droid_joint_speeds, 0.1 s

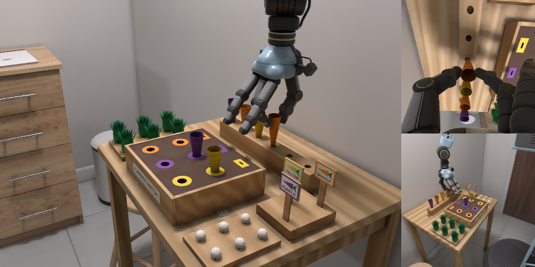R joints -8 68 19 99 -52 23 -128, 648 246 130, 0 0 -100, -98 -21 0, 24, tips 0 -24 176, 30 114 166, 0 23 178, -30 116 164. Torso joints 813. Camera 217 -503 472, 28 87 -42, 95 -31 0

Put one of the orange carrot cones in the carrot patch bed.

[0.02, -0.35, 0.08, 0.33, 0.05, 0.05, 0.07, 0.94, 0.000, 0.000, 0.000, 0.000, -0.017, 0.000, 0.000, 0.000, 0.000, 0.000, -0.025, 0.008, -0.001]
